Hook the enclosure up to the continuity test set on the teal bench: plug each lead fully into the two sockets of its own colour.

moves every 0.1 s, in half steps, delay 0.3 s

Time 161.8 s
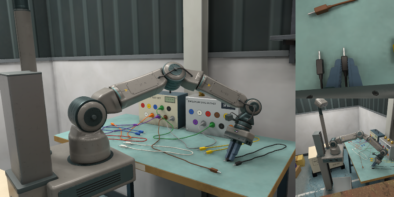C510 R578608499456587476453500588011e524523518

R518456510500496500500
R522422519500484500500
R516404526500470500500
R510402531500456500500
R504410533500446500500
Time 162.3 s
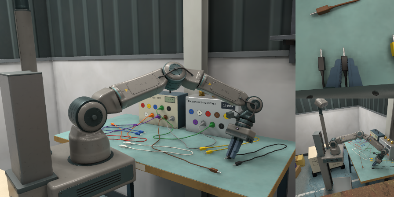C510 R580604500457587476452500588011e524522518

R504426533498442501500
R503442531498442501500
R504456529500440500500
R504464529500440500500
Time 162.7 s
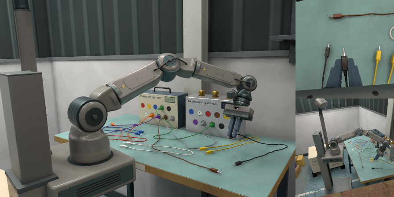C510 R583583506466587464427500569011e517513521

R506474528500442500500
R506482528500442500500
R506486528499440498500
R504490529499440498500
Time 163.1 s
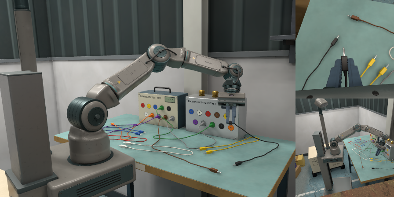C510 R583573513485587452404500530011e508503527

R504496529500442500500
R506500528500442500500
R506500528500442500500
R505498531500440500500
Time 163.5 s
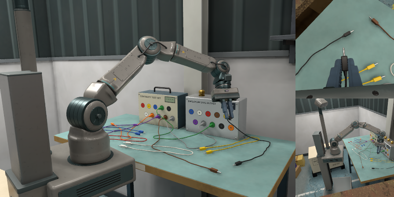C510 R584570519508586450401501485011e498495530

R505498531500440500500
R503500531500442500500
R503500531502442499500
R503500531502442499500
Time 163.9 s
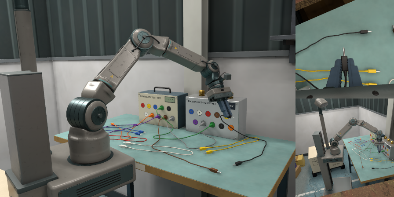C510 R585570525529586459418500443011e490487528

R503498531500442500500
R502500534501440502500
R501500535501440502500
R500500533500442500500
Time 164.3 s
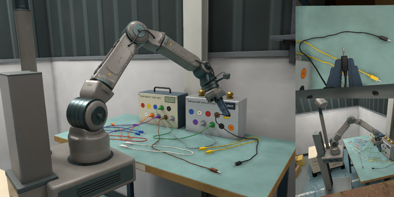C510 R586570532544586475451500413011e486480523

R498502534500442500500
R497506537500440500500
R497506537502440499500
R495508537503440501500
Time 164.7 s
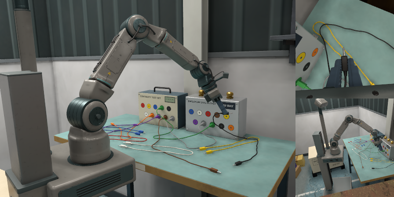C510 R586570540550586497494500400011e487475513

R496512539501440502500
R497518541500442500500
R495532546500442500500
R493548547502446499500
